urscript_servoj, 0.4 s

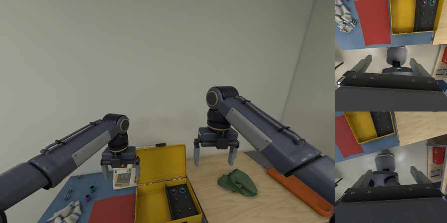R joints -27 16 1 57 -20 115 21, 410 -174 575, 0 0 -100, 0 -100 0, 110. L joints -20 19 3 70 -20 98 21, 455 163 479, 0 0 -100, 0 -100 0, 110. Torso joints 576. Base. Head -2 16. Camera 66 -3 857, 96 -3 -28, -3 -100 0
servoj([-0.4697, 0.2798, 0.0127, 0.9965, -0.3456, 2.0090, 0.3584]) # right
rq_move(0) # right
servoj([-0.3496, 0.3370, 0.0474, 1.2265, -0.3410, 1.7105, 0.3699]) # left
rq_move(0) # left
set_torso([0.576])
set_base([0.000, 0.000, 0.0000])
set_head([-0.0325, 0.2800])

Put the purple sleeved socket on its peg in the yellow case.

servoj([-0.4697, 0.2873, 0.0126, 0.9885, -0.3455, 2.0106, 0.3582]) # right
servoj([-0.3478, 0.3414, 0.0466, 1.2209, -0.3406, 1.7118, 0.3673]) # left
set_base([0.035, 0.011, 0.0196])
